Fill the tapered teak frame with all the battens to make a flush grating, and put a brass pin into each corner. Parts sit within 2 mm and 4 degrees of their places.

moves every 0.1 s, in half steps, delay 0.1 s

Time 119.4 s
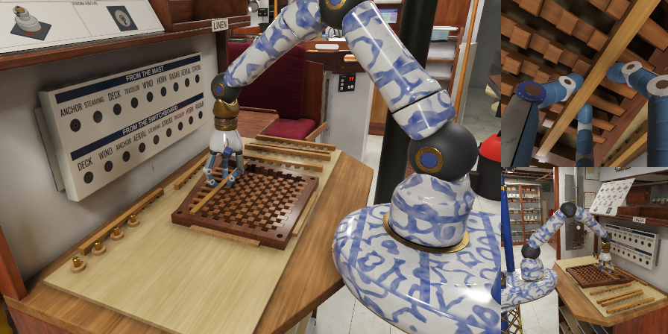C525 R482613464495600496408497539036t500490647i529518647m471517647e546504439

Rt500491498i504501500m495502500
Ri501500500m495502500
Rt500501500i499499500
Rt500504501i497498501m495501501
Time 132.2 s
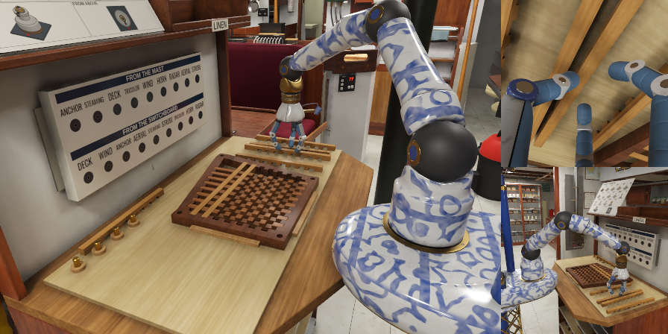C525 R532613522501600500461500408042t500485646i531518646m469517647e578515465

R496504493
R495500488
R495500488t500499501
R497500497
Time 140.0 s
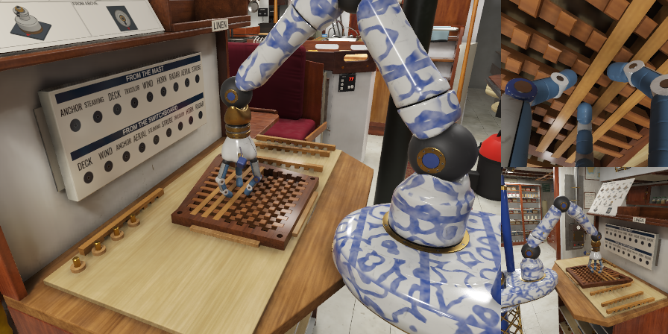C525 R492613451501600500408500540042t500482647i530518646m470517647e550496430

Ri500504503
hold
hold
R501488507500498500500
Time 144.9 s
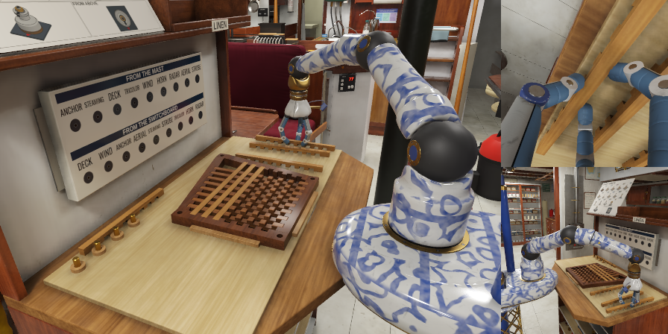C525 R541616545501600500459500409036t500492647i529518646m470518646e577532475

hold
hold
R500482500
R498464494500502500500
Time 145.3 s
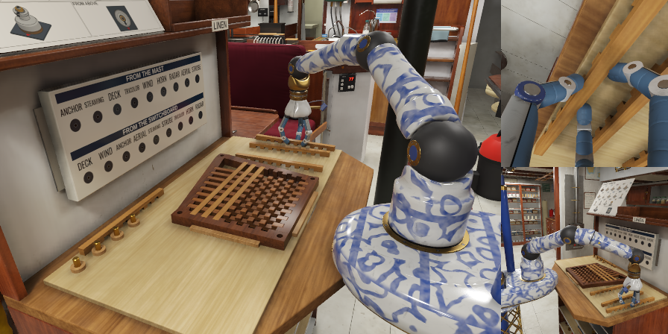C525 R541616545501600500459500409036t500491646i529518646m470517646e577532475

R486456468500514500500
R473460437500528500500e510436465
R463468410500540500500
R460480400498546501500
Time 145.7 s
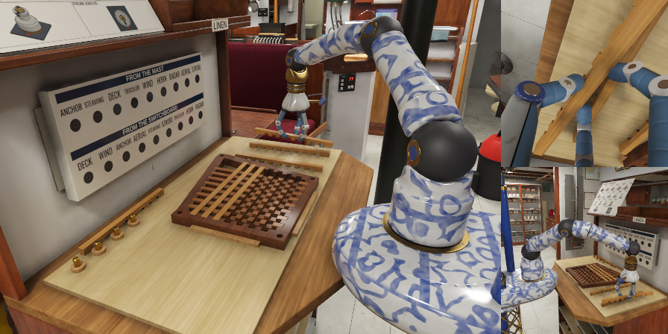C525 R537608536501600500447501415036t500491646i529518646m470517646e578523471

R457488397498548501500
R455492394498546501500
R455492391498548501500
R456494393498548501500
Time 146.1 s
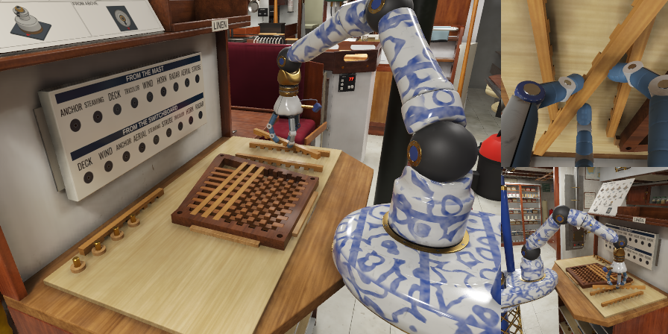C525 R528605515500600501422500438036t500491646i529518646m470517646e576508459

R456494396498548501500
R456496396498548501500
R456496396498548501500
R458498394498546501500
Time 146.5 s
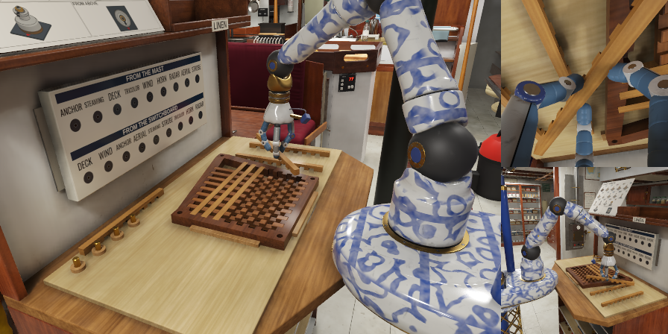C525 R519604493499600502405499468036t500491646i529518646m470517646e571499447

R458498394498546501500
R456498396498548501500
R456500396498548501500
R457504397500548500500
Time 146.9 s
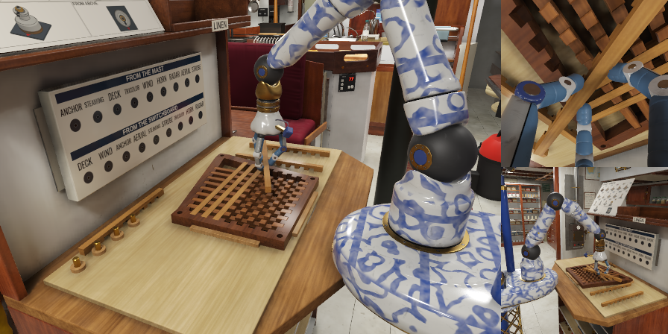C525 R510604472498600502400498502036t500491646i529518646m470517646e566493435

R459506399500546500500
R462510409500542500500
R473514434498530501500
R485518463498518501500
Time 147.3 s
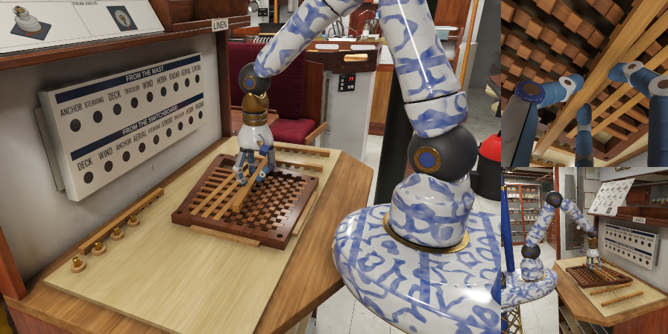C525 R501606452499600504405498532036t500491646i529518646m470517646e560490426

R494512484
hold
hold
hold
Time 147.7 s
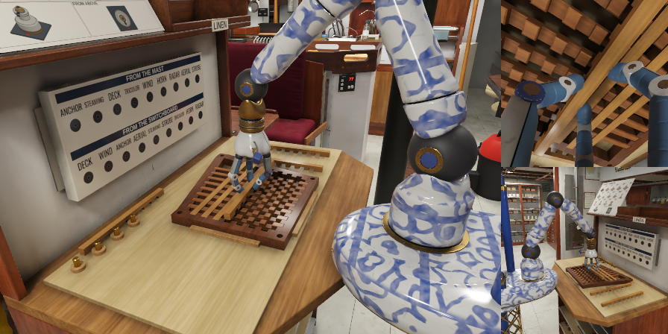C525 R500608448499600503407498537036t500491646i529518646m470517646e558491425

R498504501501500502500
R500506500501500504500
R500508500
R500510500501500502500
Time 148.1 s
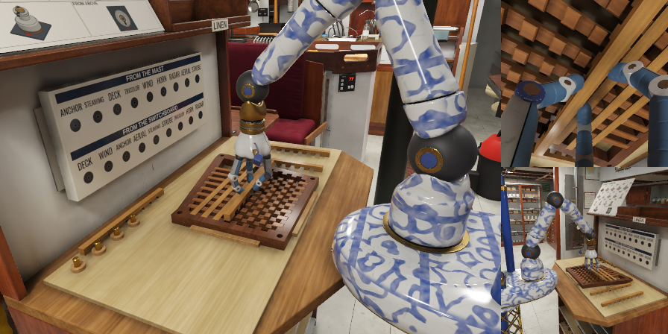C525 R500608448497600503407496537036t500491646i529518646m470517646e558491425

R500510497
R499506496
R499506496498500501500
R499510498496500501500
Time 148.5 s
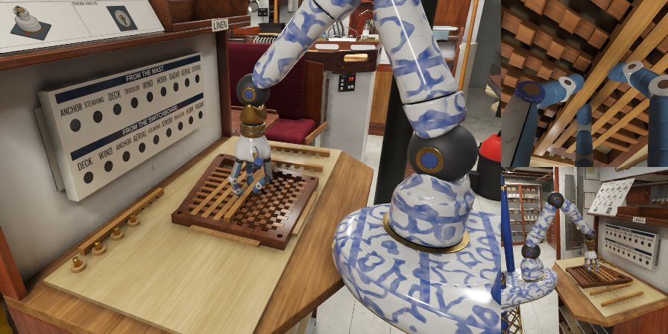C525 R500610448497600504407496537036t500491646i529518646m470517646e557491425

R498512501496500501500
R498510504
R498506501
hold
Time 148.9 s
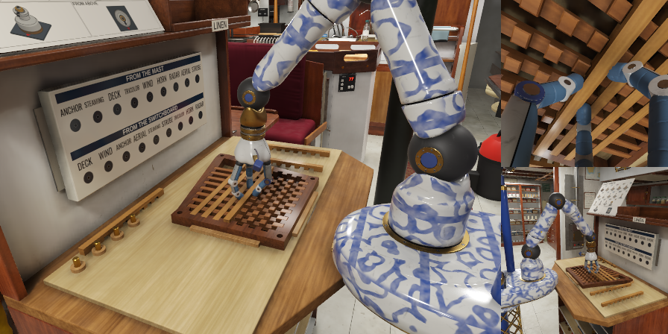C525 R499613448496600502407496537036t500490646i529517646m470516646e557492427

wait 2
Rt500493500i503502500m497502500
Rt500490500i504502500m496503500
Rt500488500i506503500m494503500
Rt500495500i506503500m497502500
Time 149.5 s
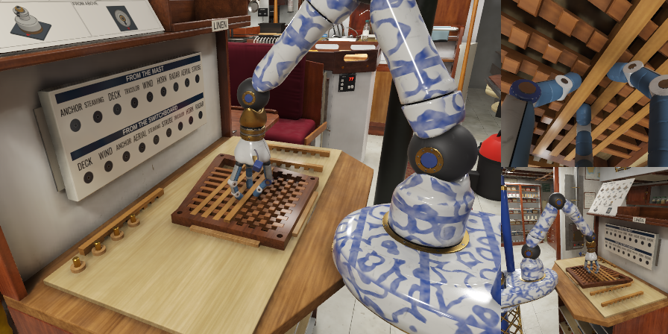C525 R499613448496600502407496537041t500485646i530518646m469517646e556492427

Rt500503500
R500502500t500507500i505502501m501500500
Ri504501502m503499500
Ri503500503m504499501
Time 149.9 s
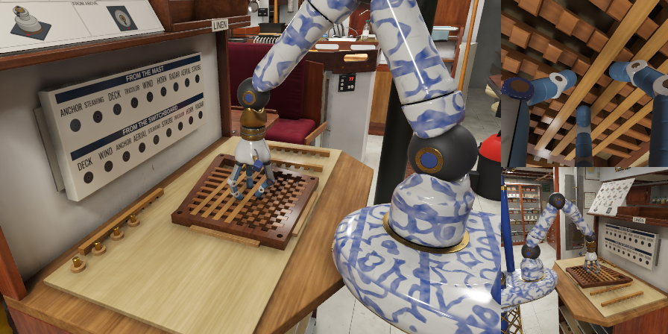C525 R499613448496600502407496537045t500483646i532519645m467518646e556492427

Ri501500503
Ri500499502m501500500
Rm499500499
Ri501499500
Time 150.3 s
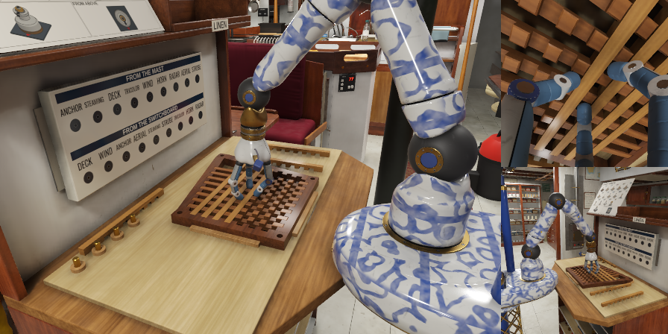C525 R499613448496600502407495537039t500486646i530518648m470517646e557492427

R500500500i502500499m499500500
R500488503500498500500i504500497
R502474512500490500500i505501497e518494506
R514468538499470498500i502501498
R526472567499448498500t500499501i499501501
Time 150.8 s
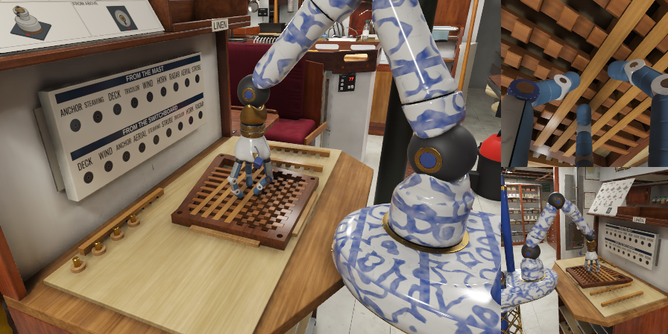C525 R499610449496600501406495535041t500486646i532517645m469517646e558492427

R531478583499434498500
R535484588502430499500m500501501
R537490590502428499500
R537492590500428497500
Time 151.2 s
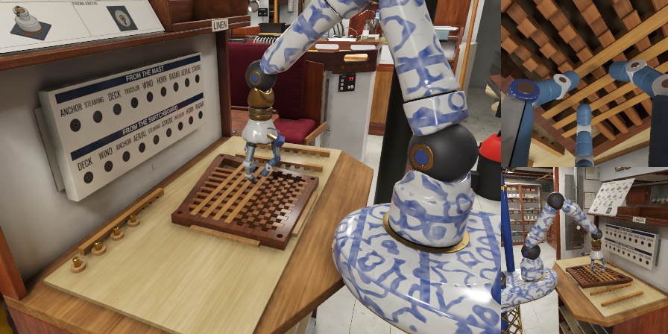C525 R506605465497600499400497493042t500485647i531518646m469517646e565493434

R537494590502428499500
R537496590502428499500
R535498588503428497500
R535502588503428497500
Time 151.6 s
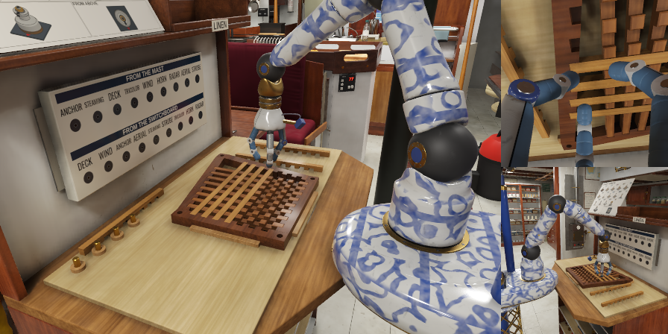C525 R513604483498600498417498445042t500485647i531518646m469518647e570497444

R536508585503430500500
R532514578503438500500
R521522553503458500500
R511528525503480500500
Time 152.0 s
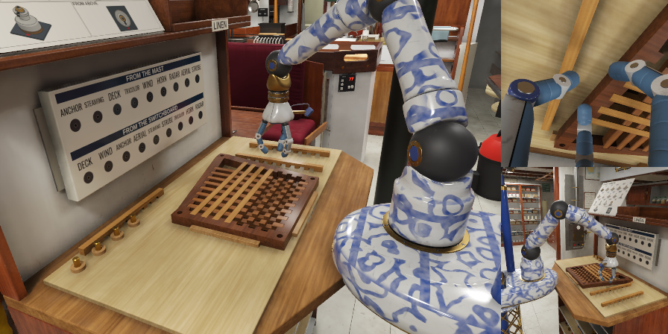C525 R521606501500600499453499412042t500485647i531518646m469518647e575504455

R502520506
R500506500502498499500
hold
hold
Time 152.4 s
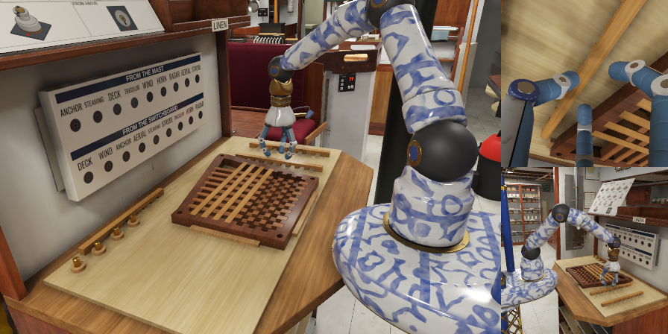C525 R522610504500600499461500408042t500485647i531518646m469518647e576506458

R500508500
R497518500e503512510
R497524500e502514512
R500522500
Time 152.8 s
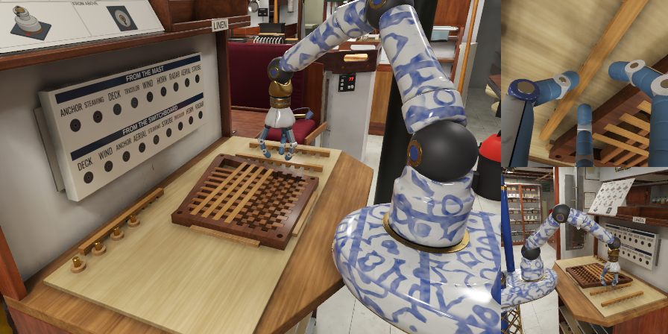C525 R522611504501600500462500408042t500485647i531518646m469518647e576507458

R500518500
R500518500
hold
hold
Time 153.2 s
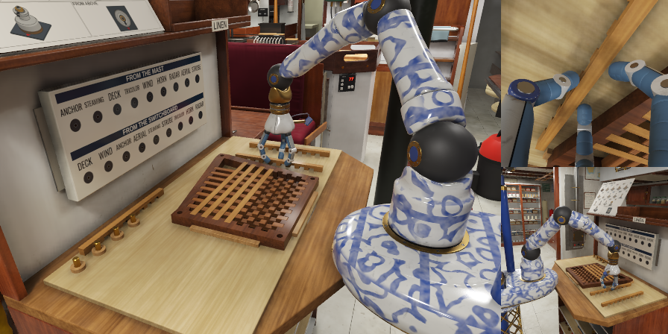C525 R522616504501600499462500408042t500485647i531518646m469518647e575510460

hold
R500500500
Rt500507500i498499501m502499500
hold
hold
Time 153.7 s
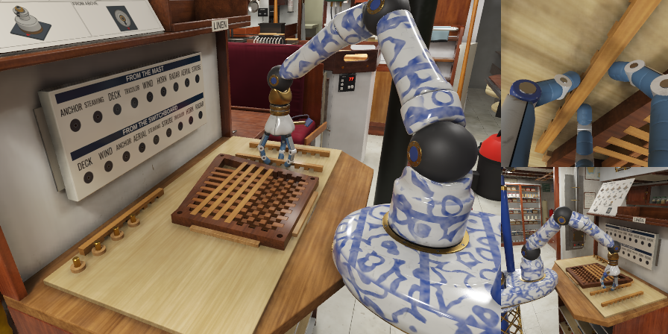C525 R522616504501600500461500408039t500488647i531518647m469518647e575510460

Rt500505499i499498500m501499500
Rt500507498i498497499m502497499
Rt500508497i498496499m503496499
Rt500509496i497494498m503494499
Rt500509494i497493497m504493498
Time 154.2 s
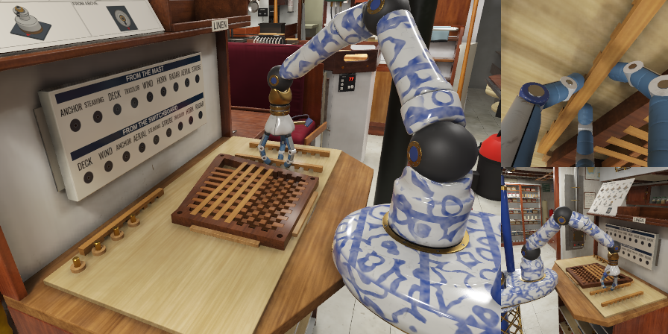C525 R522616504501600500461500408037t500491648i530518647m470519647e575510460

Rt500509493i497492497m504492498
hold
hold
hold
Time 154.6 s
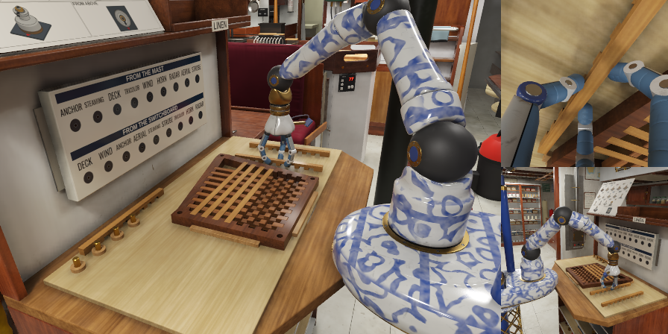C525 R522616504501600500461500408036t500491646i530517646m471518646e575510460

R500482500
R499464496500504500500
R493454470500522500500
R485456442498544501500
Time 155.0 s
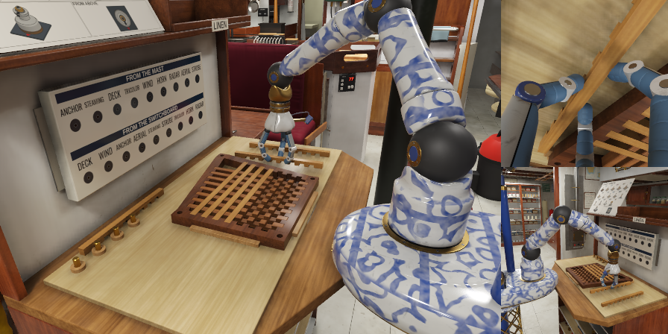C525 R522613504501600500461500408036t500491646i529517646m471518646e576508459

R480466420498560501500
R478478409498570501500
R475488403498574501500
R475492403498574501500
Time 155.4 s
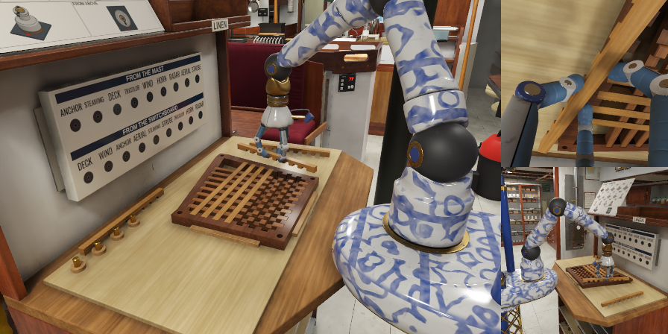C525 R518606489499600500428499430036t500491646i530517646m471518646e573498447

R478494403500576503500
R480496405501576502500
R477498404500574500500
R475500406500574500500
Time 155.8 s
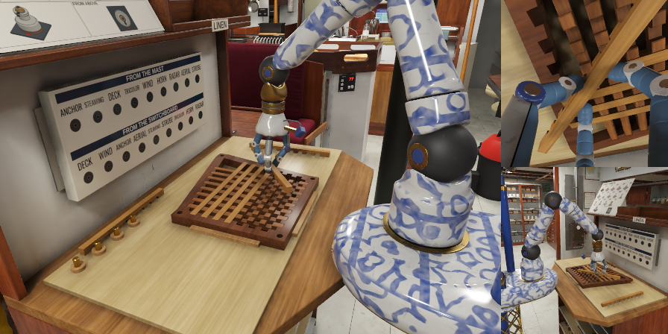C525 R513604469498600502403498477036t500491646i530517646m471518646e569491433

R478504409500572500500
R480508415500568500500
R485516439498548501500
R492520465498528501500
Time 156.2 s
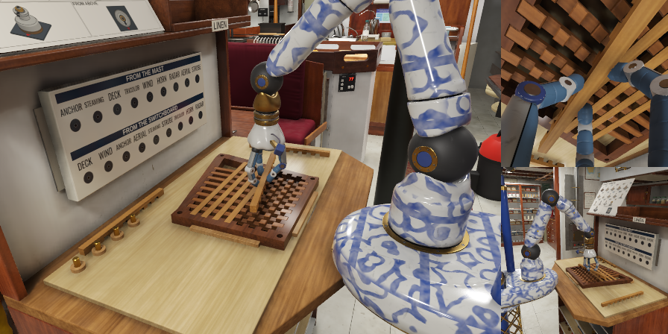C525 R508605450499600504404498527036t500491646i530517646m471518646e565488423

R497514487
R500506497500504500500
R500500500
hold
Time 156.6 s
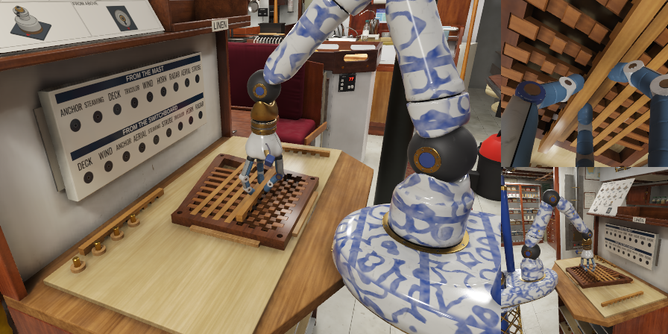C525 R507608446499600504408497540036t500491646i530517646m471518646e563489422

R500500500
R500504500501500502500
R500506500
R500508500503500500500
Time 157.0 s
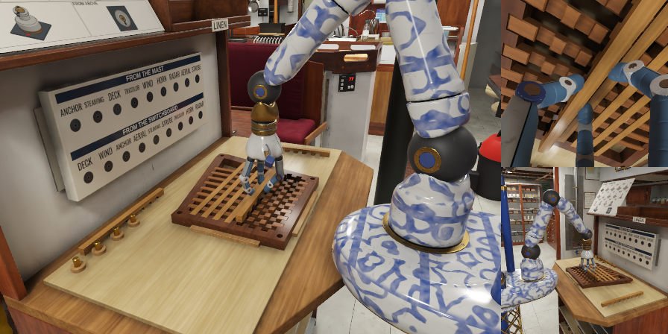C525 R507608446498600504408497540036t500491646i530517646m471518646e563489422

R500510500
R499508496
R498504494
R497506497498500501500
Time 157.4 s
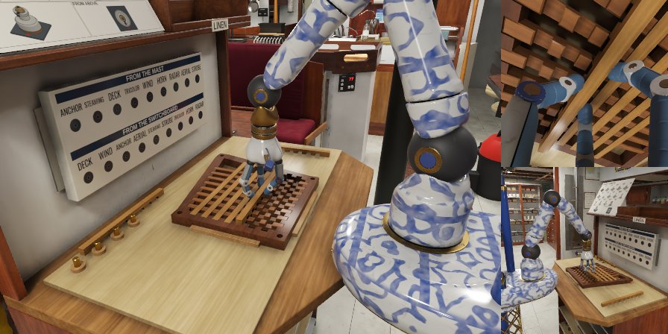C525 R507610445498600505408497540036t500491646i530517646m471518646e562489422

R500510500496500501500
R498512501496500501500
R497512503497500503500
hold
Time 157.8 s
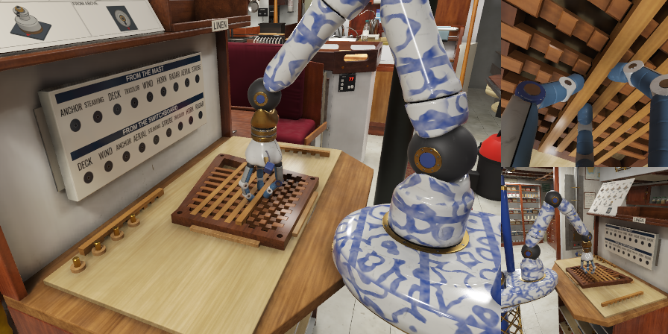C525 R506612445498600503408497540035t500491646i529517645m471518646e561490424

hold
hold
Rt500493500i503502500m497502500
Rt500490500i504502500m496503500
Rt500488500i505503500m494503500
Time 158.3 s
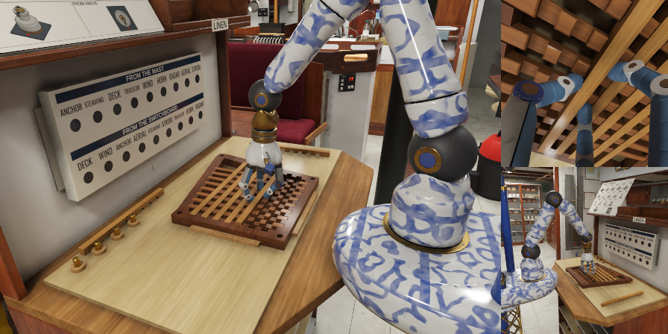C525 R506613445497600503408496540038t500488646i530517645m470518646e560490425

R500500500t500495500i506503500m495503500
Rt500503500m495503500
Rt500507500i506503501m496503501
Ri505502502
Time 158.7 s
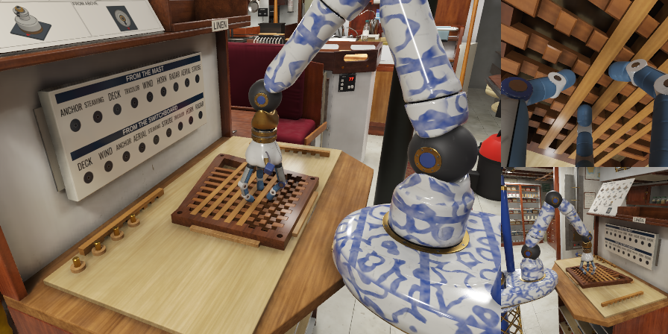C525 R506613445497600503408496540045t500482646i532518645m468519646e560490424

Ri504501503m498502502
Ri503501503m498501503
Ri502500503m499501503
Ri501500502m500500502
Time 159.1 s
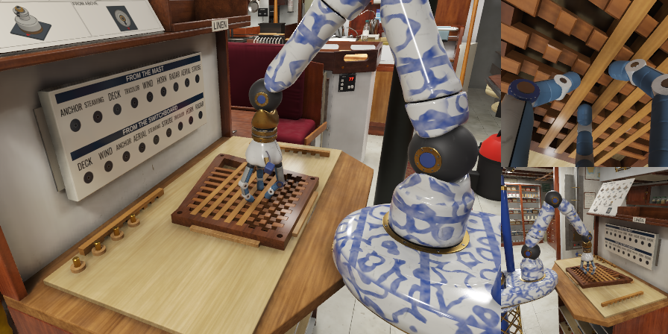C525 R506612445497600503408496540042t500486646i532518646m469518647e561490424

Ri501500500m501500500
R498504501i501500498m501500498
R498492504499502498500i501501497m500501497
R500476513499506498500i502502497m498503497
R512470542502520499500i500501499m499502498
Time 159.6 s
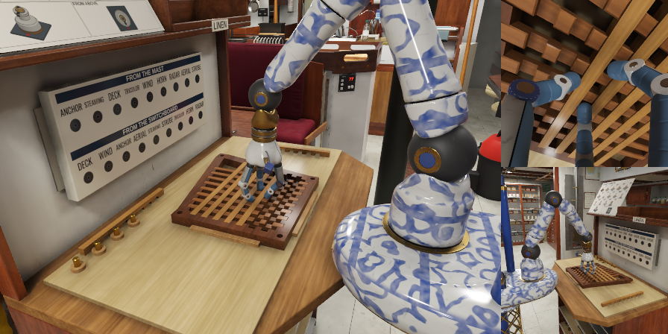C525 R506612446497600502409496541040t500486646i532517645m470518646e561490424

R521474574502536499500t500499500i499500501m499500500
R526480593499548498500t500499501i499500503m500499502
R527486600497552500500i499500502e508508535
R530488603500554500500t500499501e507512539
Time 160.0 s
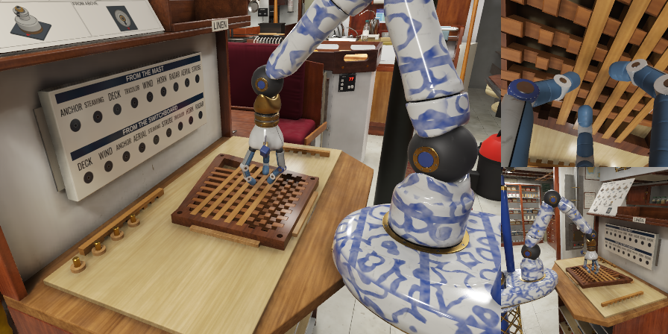C525 R510607459498600503420497560042t500486646i532518645m469519645e564490426

R531490605500552500500
R530492603500552500500
R528494602500552500500
R528496602502552499500
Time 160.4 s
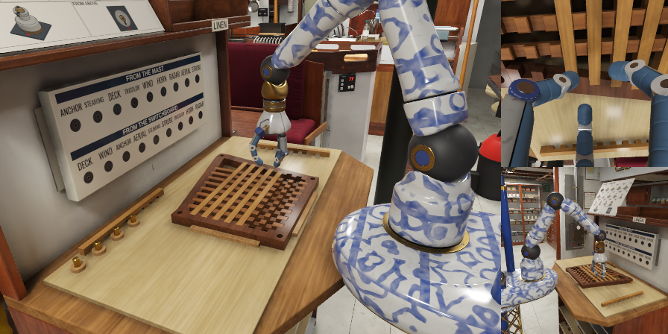C525 R516605480499600502448498585042t500485647i531518646m469518647e565493434

R530498603502552499500
R531498605500554500500
R530500603500554500500
R530502603500552500500
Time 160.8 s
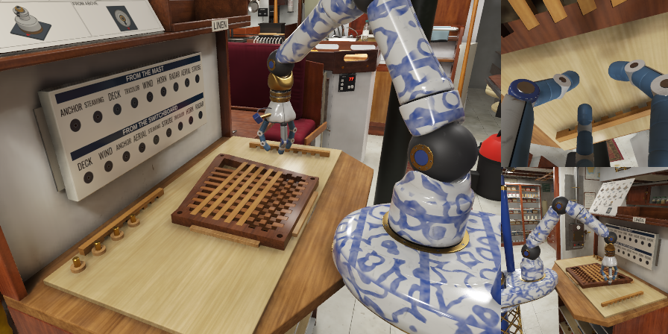C525 R522604501500600502484498599042t500485647i531518646m469518647e563499443

R528504602500552500500
R530508600500550500500
R527514590501546502500
R518522561501530502500
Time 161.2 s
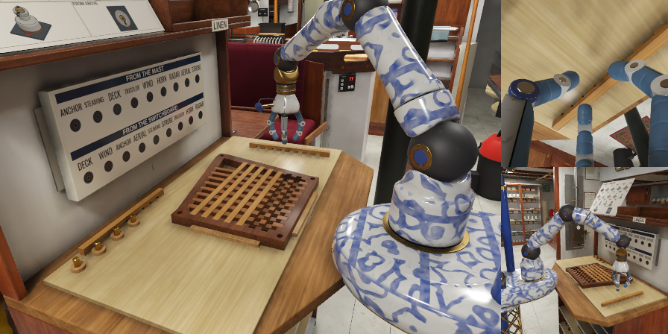C525 R529605523501600500521499598042t500485647i531518646m469518647e561509455

R509526529503514500500
R501518507
hold
hold
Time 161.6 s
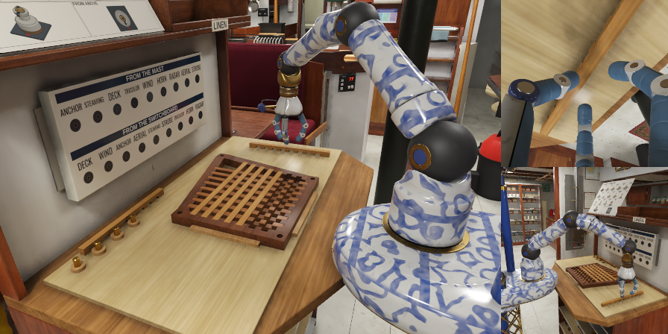C525 R531609531501600501535499594042t500485647i531518646m469518647e560515461

R500498500500500500500
hold
hold
R499508498
R500516497500502500500
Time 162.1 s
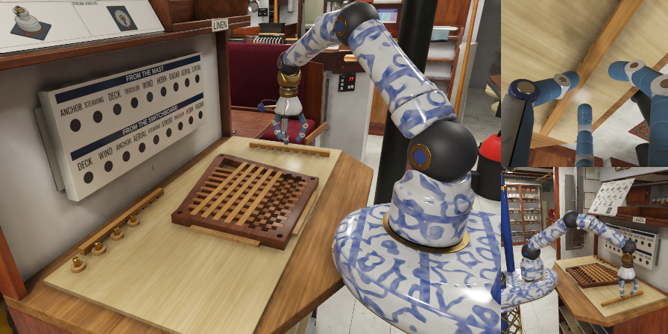C525 R531609531501600501535498594042t500485647i531518646m469518647e560515460

R500522497
R500524497
R499522498
R500518500
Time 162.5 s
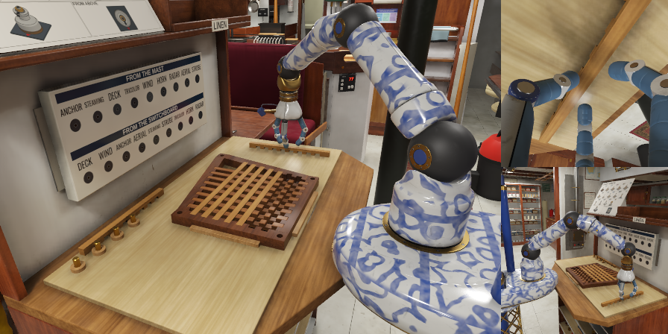C525 R531613531501600501536498593042t500485647i531518646m469518647e559516461

hold
hold
hold
R500500500t500507500i498499500m502499500
hold
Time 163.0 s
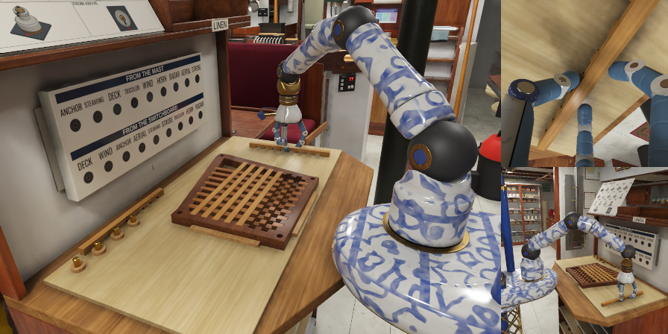C525 R531616530501600501536498593042t500485647i531518646m469518647e559517462

hold
Rt500505499m501498500
Rt500506498i498498501m501497500
Rt500508497i497496501m502495499
Rt500508496i497495501m502494499
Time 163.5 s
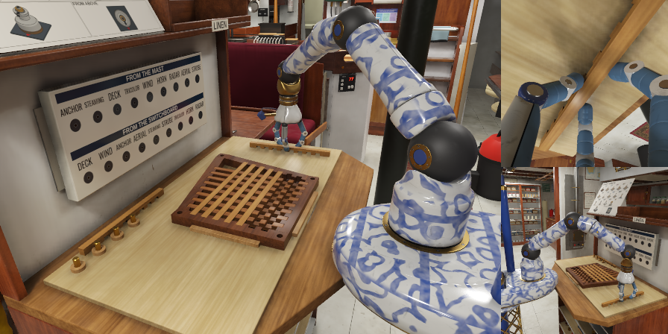C525 R531616530501600501536498593037t500491648i530519647m470519647e559517462

Rt500508495i497493499m503492498
Rt500509494i497492498m503491498
hold
hold
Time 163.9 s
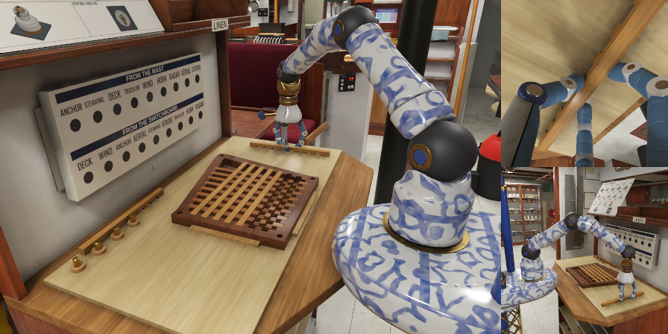C525 R531616531501600501536498593036t500491647i529518648m470517647e559517462

hold
R500482500
R499464496500496500500
R494454468500484500500e515462474
R488458437500468500500
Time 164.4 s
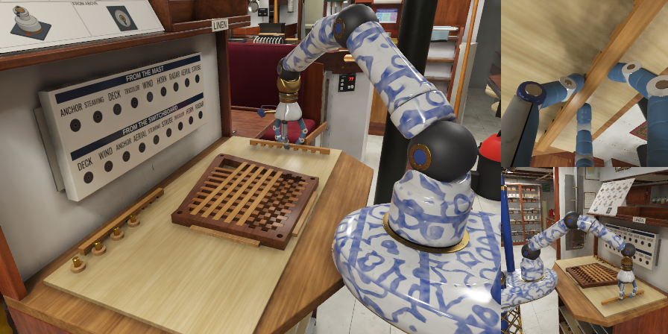C525 R531612530501600501535498594036t500491647i529518647m470517647e559516461

R483468412502456499500
R480480399502450499500
R479488392499446498500
R481490391499444498500
